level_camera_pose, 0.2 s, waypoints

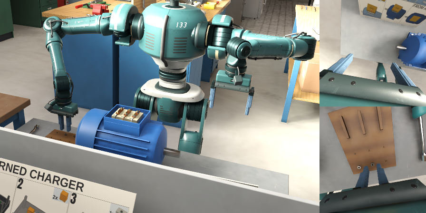R -376 803 1394, 0 100 0, -95 0 31, 23. L 265 525 1101, -1 100 0, -95 -1 31, 110. Base. Camera 850, 2 44 90, 100 -5 0
R406701599500600500405500531023 L566631525499600500405499531110 B500500500

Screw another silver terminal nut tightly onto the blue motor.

R406702599500600500405500532023
